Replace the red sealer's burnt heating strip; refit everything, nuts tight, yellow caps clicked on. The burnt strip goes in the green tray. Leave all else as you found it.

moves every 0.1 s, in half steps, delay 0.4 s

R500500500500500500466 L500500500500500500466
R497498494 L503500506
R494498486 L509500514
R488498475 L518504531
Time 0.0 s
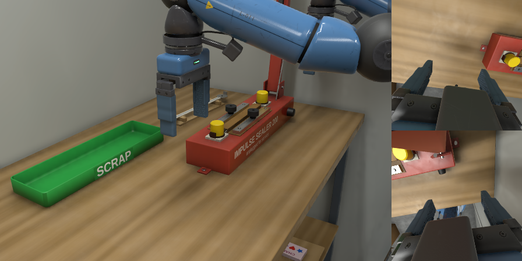C523 R581567518500600500554500584094e649533484 L496567424500600500554500584094e569527399

R479498464 L527506547
R466498457 L538508565500498500500
R459496456500498500500 L544510579
R453496462 L547510585
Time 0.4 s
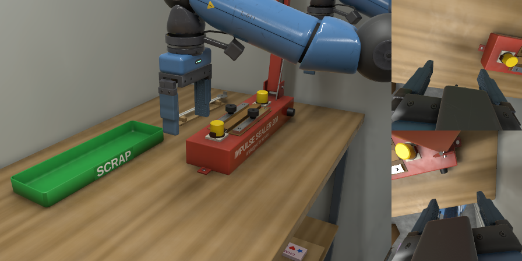C523 R579566515500600500554500584064e648533484 L498567427500600500554500584077e571528400

R448498471 L545510583
R444498481 L539510572
R443498491 L532506557
R441502502 L521504539501498499500
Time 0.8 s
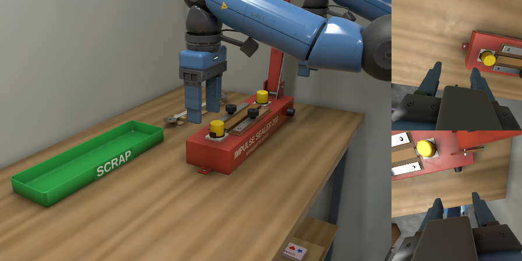C523 R569566505500600500554499584060e643532484 L509569446500600499553501584060e574528404

R440510512 L512502525
R447516519500498500500 L506502511
R457522520 L503500503
R468520517
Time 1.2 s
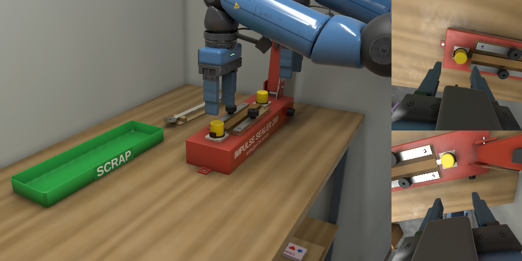C523 R557566504500600500554500584060e632529486 L514571457500600500553500585060e576528408

R481512512
R492504506
R499502501
hold
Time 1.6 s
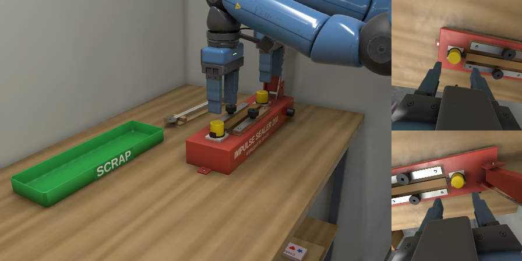C523 R547570508501600500553499585060e623526488 L515571458500600500553500585060e576528409

hold
R501500501500500500482 L499502499500500500482
R499510507 L493510499
R495522512 L486522500
R493536513 L484536499
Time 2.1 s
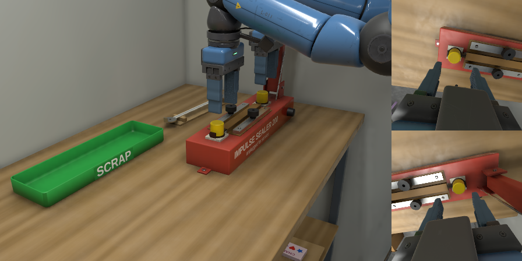C523 R546571508500600500553500585060e622525489 L515571458500600500553500585060e576528409

R495546512 L487546499
R497538506 L494540500
R500524500 L500526500500500503500
R501514499 L501514499
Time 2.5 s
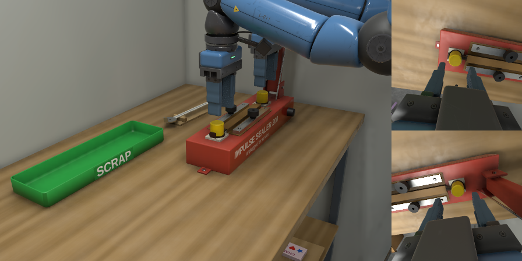C523 R546575510500600500553500585052e622525489 L513575458500600500553500585042e575527409

R501508499 L501506499
R500504500499500501500 L500502500
hold
hold
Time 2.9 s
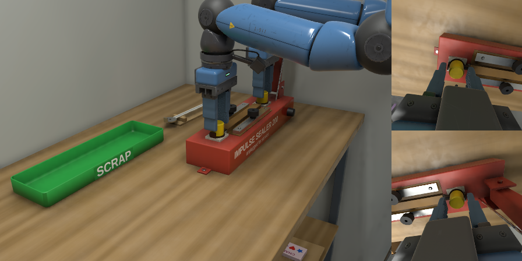C523 R545582511501600500553500585042e622525490 L512582458500600500553500585042e575527409

R500498500500500500460 L500500500500500500460
R500498500500500500460 L501500499500500500460
R500498500500500500460 L501498499500500500460
R500500500500500500465
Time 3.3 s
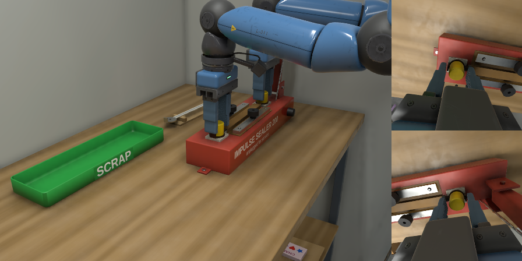C523 R545583511500600500553500585042e622525490 L512583458499600500553500585042e575527409

L500500500
L500500500500500500470
hold
hold
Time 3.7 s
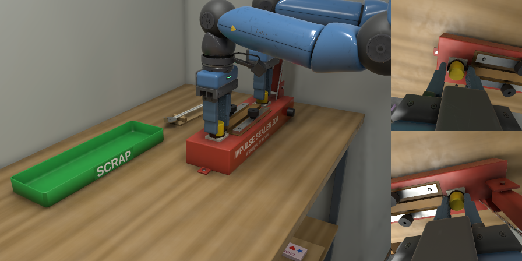C523 R545583511500600500553500585029e622525490 L512583458500600500553500585030e575528409

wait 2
R501486499 L500490500
R501470499 L500478500
R501442499 L500458500
R507430498500502500500 L503442497501504501500
R511430500500514500500 L505458488500518500500
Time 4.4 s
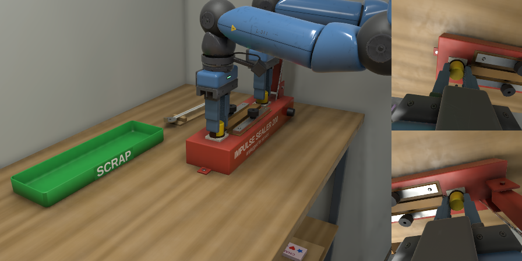C523 R545583511500600500553500585029e622525490 L512583458500600500553500585029e575528409

R517436502500532500500 L509476478499536499500
R530454503501550499500 L516490463499558499500
R545472504500562497500 L524500445500574500500
R562496504499566499500 L530510427500580500500
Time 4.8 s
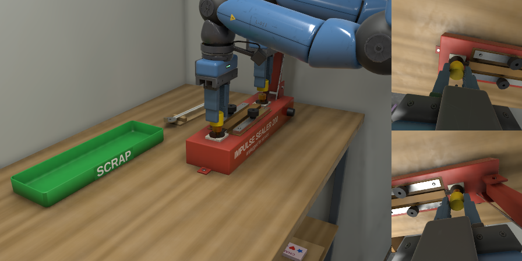C523 R546569511499600500557501582029e622525490 L513574457499600500558500582029e575527408

R574516503500568500500 L538522415500584500500
R578538502500568500500 L539538414500584500500
R577556503500568500500 L537554417499582501500
R572574505500568500500 L529570431499582501500
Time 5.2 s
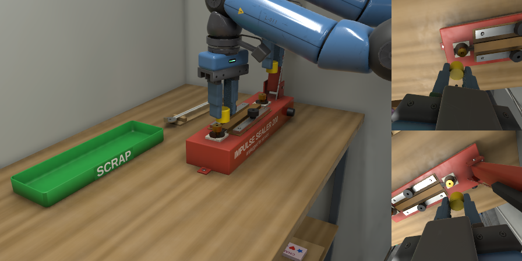C523 R553562512500600500583500556029e628528489 L516573448500600500587500549029e582531401

R568586506501568499500 L520580450499580501500
R555592505501568499500 L513572468497564500500
R543590504500566500500 L509556481500544500500
R528574502500552500500 L504538493500522500500
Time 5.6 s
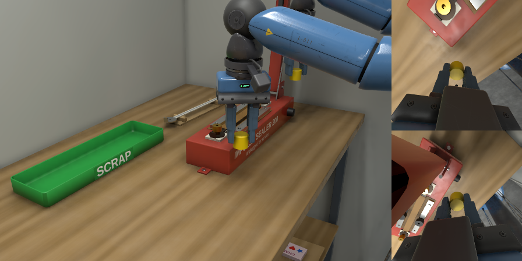C523 R572574513500600500600500500029e645532485 L525585428500600501598500480029e596533391

R517556499500534500500 L501526499
R508538500501518501500 L500514500
R503526500 L500506500500500500513
R500514500 L500502500
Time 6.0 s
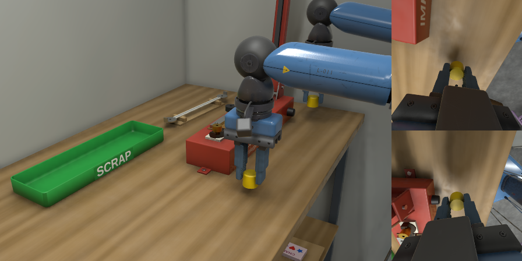C523 R582594514500600500589499454029e655533481 L527598423500600500585500448029e599533389

R499506499500498500513
hold
R500500500
hold
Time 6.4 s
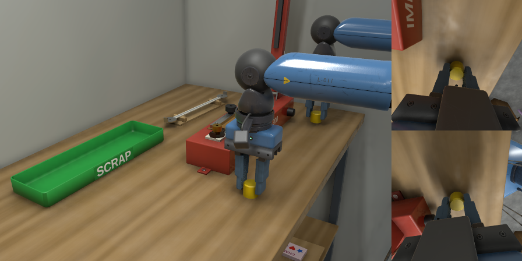C523 R583600514500600500585500447029e656533481 L527600423500600500585500447033e599533389

hold
R500500500
hold
hold
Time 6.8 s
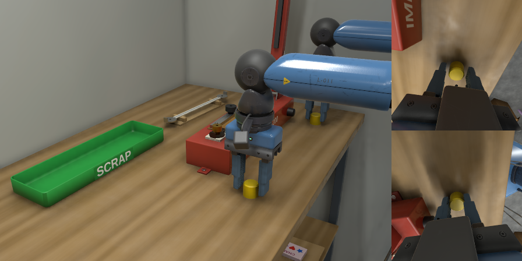C523 R583600513500600500585500448040e656533481 L527600423500600500585500447042e599533389

R500486500 L500488500
R500470500500502500500 L499472501
R496454499500506500500 L497454509500504500500
R487436499500512503488 L492442520500508500488
R476420499500518503500 L483438539500512500500
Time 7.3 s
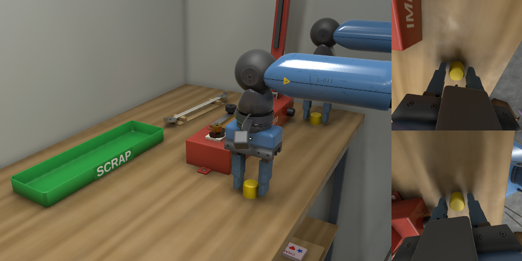C523 R583599514500600500585500448042e656533481 L527599423500600500585500447042e599533389

R466410498502524504500 L475442556500516500500
R453404500502526507500 L468456572500516500500
R446406499502526510500 L463470583500516500500
R445418498502526510500 L462486588501518499500
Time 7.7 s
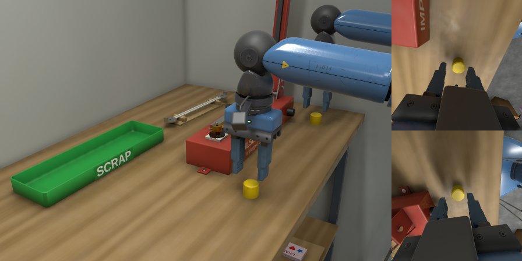C523 R580586513498600500580502440042e654533481 L525588428499600500582500443042e596533391

R445434498500526508500 L466496583501518499500
R445452498497526509500 L473498567500516500500
R446470496499526507500 L478498550501516501500
R449494496497526503500 L486498533501516501500
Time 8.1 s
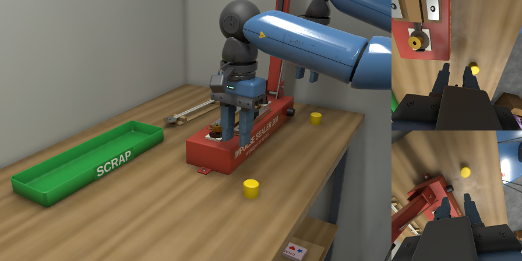C523 R571567513492600503568507427030e645532484 L518581443499600500575500434030e583531400

R450514495494524495500 L494498519500516500500
R453534495494524489500 L496500507500518500500
R457550496494526489500 L499502501500518500500
R465564497495526490500 L500508500501516501500
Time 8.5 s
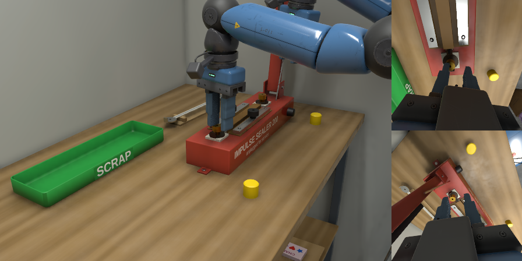C523 R557559512488599504549509414030e635530487 L512581457500600500564500423030e575528408

R472572498496526493500 L501514499501516501500
R483564498498526496500 L501512499500512500500
R491550497499526499500 L500506500500508500470
R497534500500526500500
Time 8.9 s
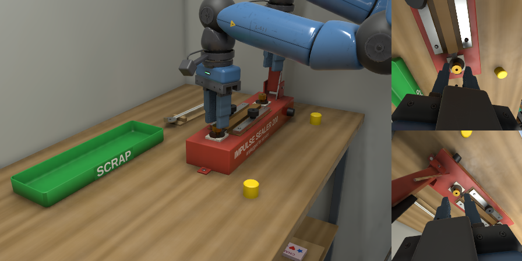C523 R548570512498600501532502405030e625526489 L512581458499600500554500416030e575527409

R499522501500524500500 L501500499
R500512500500518500500
R500506500501512501470 L500500500500492500500
R500502500501506501500 L500500500500452500500
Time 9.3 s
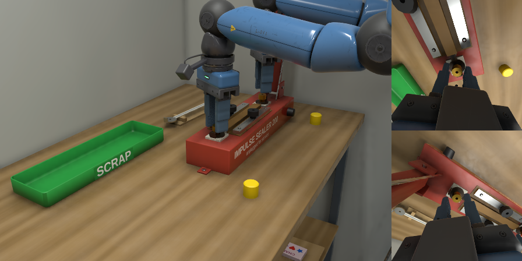C523 R545581511500600499515499401030e622525490 L512583458499600500548500412030e575527409

L500500500500408500500
L501500501500388500500
R501500501500492500500 L500500500500384500500
R501500501500458500500 L500500500503384500500
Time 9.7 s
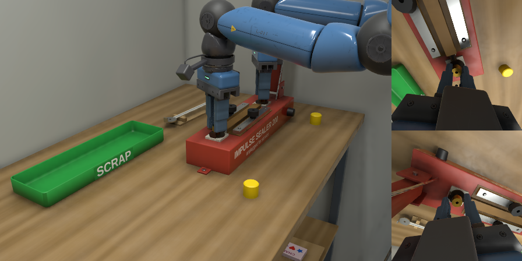C523 R545583511500600500502500400030e622525490 L512583458500600500561500421018e575527409

R500500500500420500500 L500500500501384501500
R501500501500402500500 L499500501500384500500
R501500501500398500500 L499500501500392500512
R501500501500398500500 L499500501500434500500
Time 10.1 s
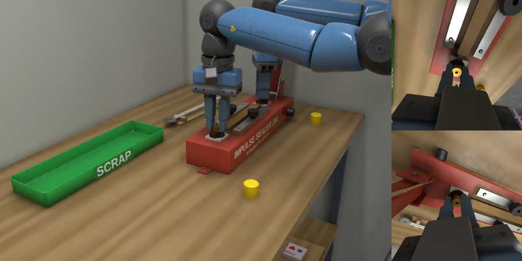C523 R545583511500600500515500401019e622525490 L512583458500600500600500496018e575527409

R501500501500398500500 L499500501500476500500
R501500501500400500500
R501500501500406500511
R501500501500440500500
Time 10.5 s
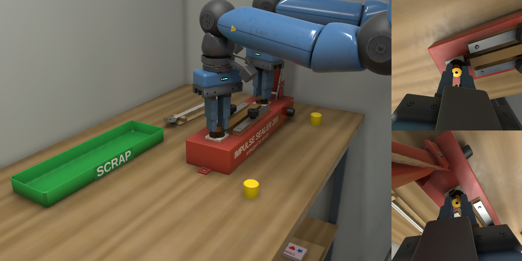C523 R545583511500600500573500432019e622525490 L512583458500600500579500561018e575527409

hold
hold
R500500500500500500500
hold
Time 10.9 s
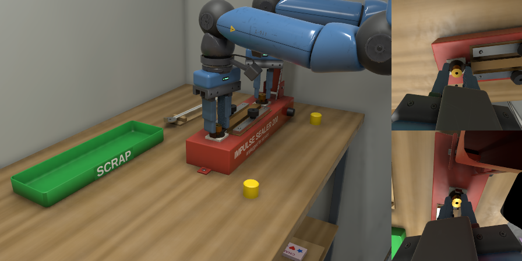C523 R545583511500600499600500496020e622525490 L512583458500600500576500565030e575527409

R499498499
hold
hold
hold
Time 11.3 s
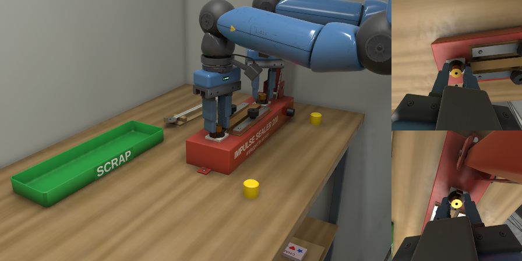C523 R545583511500600499600500500030e622525490 L512583458500600500576500565030e575527409

R497500492 L499498507
R494498489 L498498514
R490498502 L507498507
R492498517 L517498497
R495500523 L519500488
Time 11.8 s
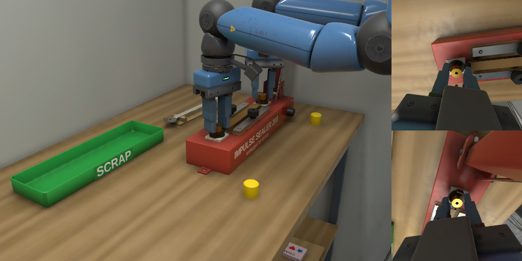C523 R545583511500600499600500500030e622525490 L512583458500600500576500565030e575527409

R495498523501500501500 L521500487
R489498523 L521500489
R484498523 L522500494
R474496516 L524502503
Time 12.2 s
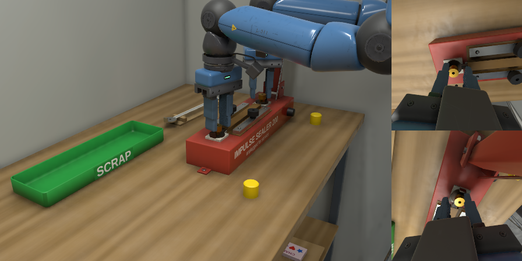C523 R544583512501600499600499500031e620524491 L513583459499600500576501565031e576528408

R466496504 L523502516
R466498493 L516502523
R474500484 L508502524
R485500475 L495502523
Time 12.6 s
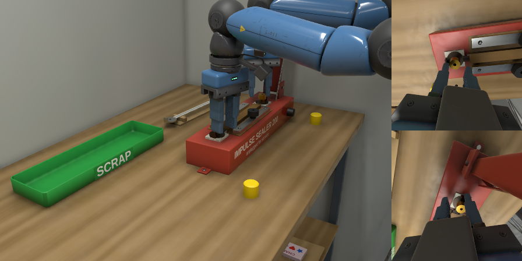C523 R542583517501600500600499500031e617522493 L518583456499600499576501565031e580529406

R496500469 L487502523
R503500470 L479502519
R506500473 L479502513
R506502473 L481502512
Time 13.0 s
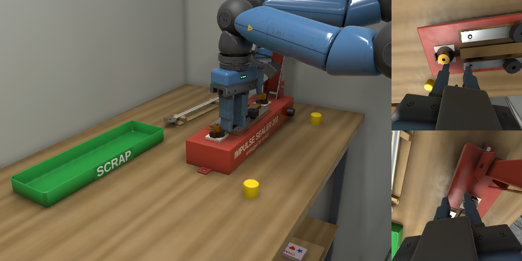C523 R537583516500600501600500500030e613520493 L521583459500600499576501565030e580529407

R508502474 L479502513
R511502477 L478502509
R518502478 L475502507
R525502485 L476502494
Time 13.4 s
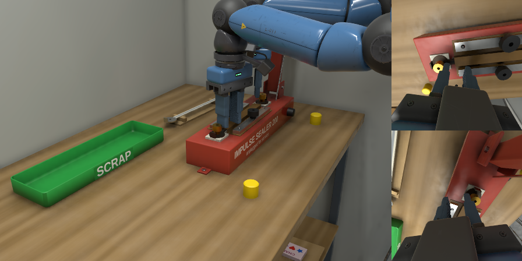C523 R536583511499600500600501500029e614521490 L519583464501600500576500565029e576527411

R532502495 L480502484
R533502506 L485502478
R527502515 L493502475
R518502525 L505504474
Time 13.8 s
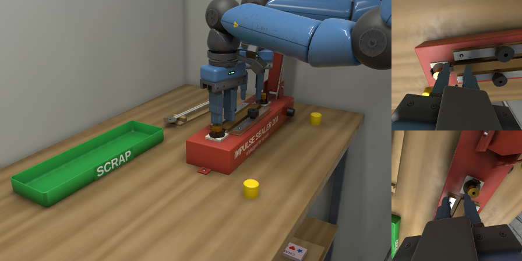C523 R538583506499600500600501500030e617523489 L514583467500600500576500565030e573526413

R508502535 L515504475
R498500537 L519502482499500499500
R495500531 L518500487
R495500526 L518502489
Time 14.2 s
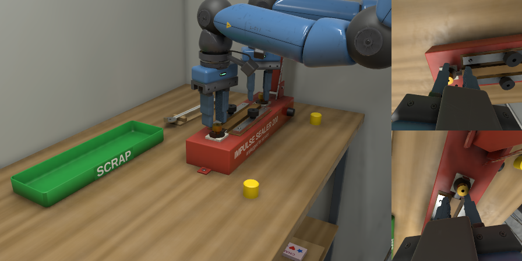C523 R543583506500600499600500500031e621525489 L511583462499600501576500565031e573526411

R495500523 L521502487
R491498522 L524502486
R484496520 L525500493
R475496512 L526502505
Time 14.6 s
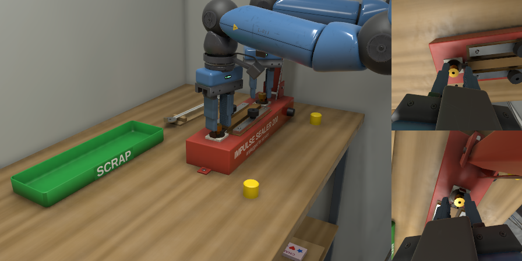C523 R544583512501600499600499500031e620524491 L513583459499600500576501564031e576528408

R468496505 L523502516
R466496493 L516502523
R474498484 L506500522
R484500477 L495500523
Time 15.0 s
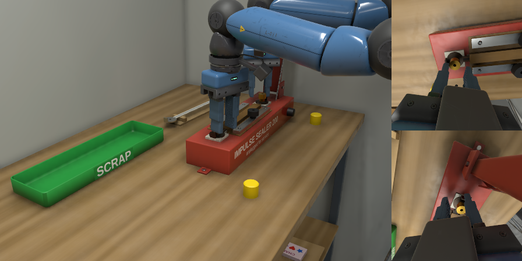C523 R543583516501600500600499500031e617522493 L517583456499600499576501565032e580529406

R495500468 L487500523
R503500467 L479502519
R506502473 L479502516
R506502476 L481502512
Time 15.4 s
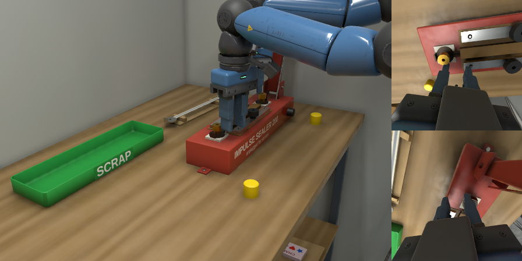C523 R537583516499600501600501500030e613520493 L521583460500600499576500565029e580529407

R506502476 L479502511
R512502476 L478502509
R518502475 L475502507
R525502485 L474502495
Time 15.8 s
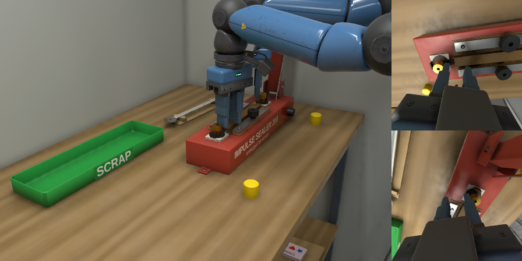C523 R536583511499600500600501500029e614521490 L519583464501600500576500564029e577527410

R531502496 L478502482
R531502507 L485502478
R527502515 L493502475
R518502525 L505502474
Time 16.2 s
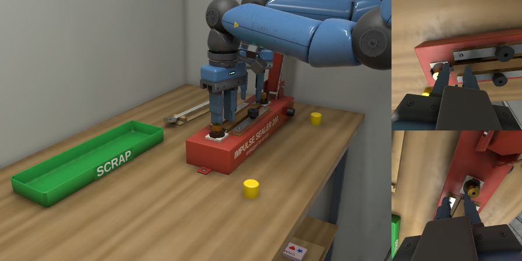C523 R538583506499600500600501500030e617523488 L514583467500600500576499565030e573526413

R511502535 L516502477
R501502540 L518502484
R495502531 L517502488
R497502524 L517502488
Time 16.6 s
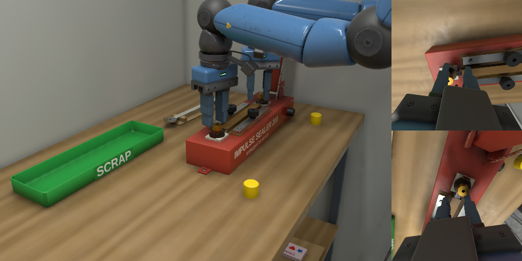C523 R543583506500600499600500500031e621524488 L511583462499600501577500564031e573526411

R499500516501500501469 L514502488500500497468
R504496498 L501502496
R509496484 L487500502
R509500487 L487500502
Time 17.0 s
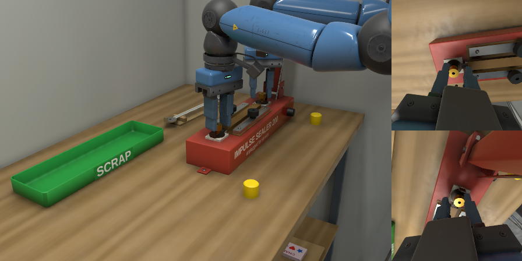C523 R544583513501600499600499500031e620524491 L513583459499600500576501564031e576528408

R501502496500490500500 L497500503500492500500
R501502496499450499500 L497500503501452501500
R501502496499408499500 L497500503501408501500
R501502496500388500500 L497500503501388501500
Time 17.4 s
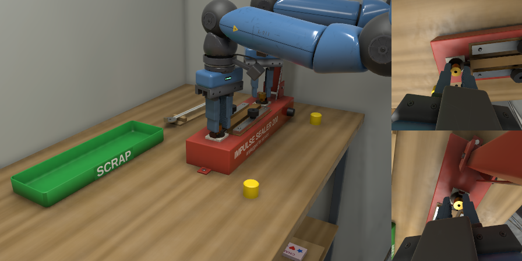C523 R545583512500600501600500500019e622525490 L512583458500600500576500565018e575527409

R503502497499382499500 L497500503501384501500
R503502497500382497500 L497500500501384501500
R503502497501384499500 L497500500501382501500
R504502498499384499500 L496500499500382500500
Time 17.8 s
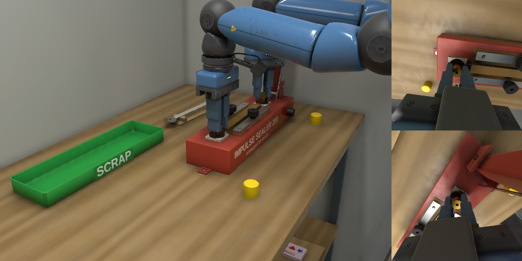C523 R545583512499600501584500555018e622525490 L512583458500600500529500596018e575527409

R504502498500382497500 L496500499500382500500
R504500498501382499500 L497500497499382501500
R504500501501392499500 L497500497499382501500
R504496501500434497500 L497500497499382501500
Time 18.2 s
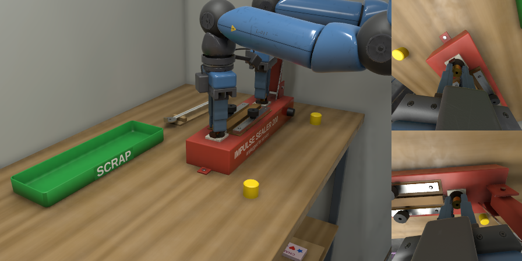C523 R544583511499600500510500599018e622525490 L512583458501600500444500583018e575527409

R504492501501476499500 L498498496499384501500
R503494503 L500496497500384500500
L500492497500392500500
L500492497499432501500
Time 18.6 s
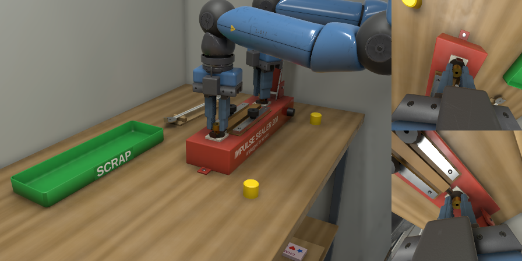C523 R545583511500600500442500581018e622525490 L512583458500600500400500508018e575527409

L501496499499476501500
hold
hold
R503492503 L501490499
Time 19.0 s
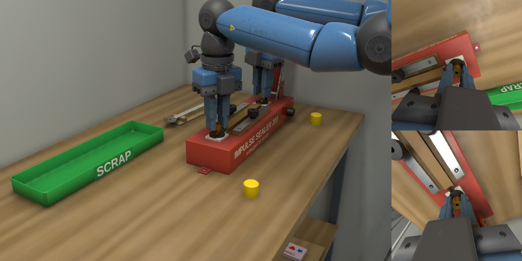C523 R545582511500600500440500580018e622525490 L512582458500600500420500440018e575527409

R504486501 L503480497500504500500
R511480500500496500500 L507484493500514500500
R521476495500490500500 L514496485500528500500
R537480493500486500500 L523498472500546500500
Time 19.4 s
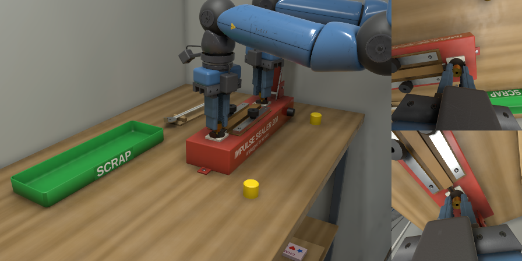C523 R545582511500600500440500580018e622525490 L512582458500600500421500438018e575527409

R552488488500482500500 L533500459500558500500
R567502484500482500500 L545508446499562499500
R579516480500482497500 L552516439499564499500
R580534482500480497500 L552530436500564500500
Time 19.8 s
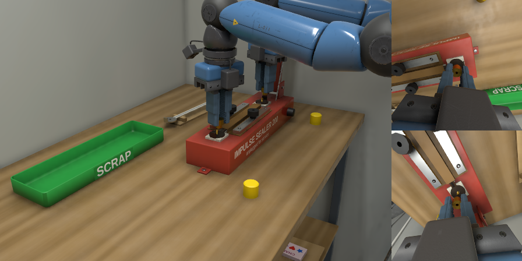C523 R548578511499600500436499577018e626527489 L514580456499600500412500452018e578529406

R576550483500480500500 L549542439500564500500
R562564487500480500500 L541556450500564500500
R546572489500482500500 L531564464500560500500
R530564495500486500500 L519556477500548500500
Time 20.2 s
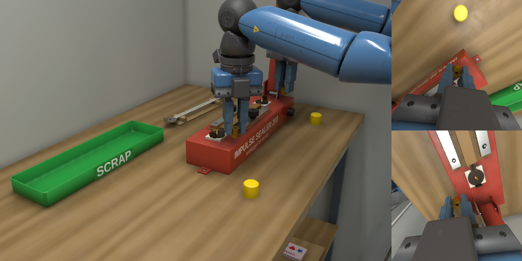C523 R563579507500600500426500567018e641532484 L524582444500600500400500498018e590532396

R517550497500490500500 L509544487500534500500
R507534498 L504530496500516500500
R501522499 L501520499
R500512500 L501510499
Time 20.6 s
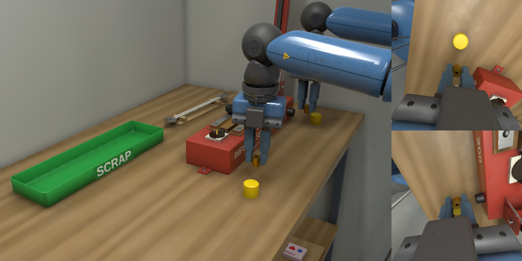C523 R576595504500600500416500555018e653533481 L532596433500600500411500546018e599533389

R500506500500500500512 L500504500500500500512
R500502500 L500502500
hold
hold
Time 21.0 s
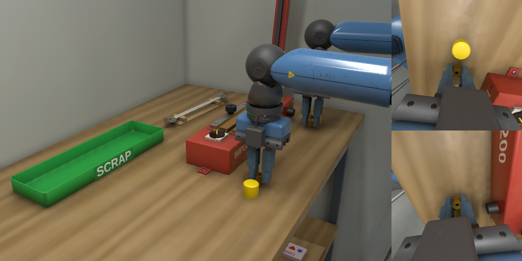C523 R577601504500600500415500553018e653533481 L533601432500600500415500552018e600533389

hold
hold
hold
hold
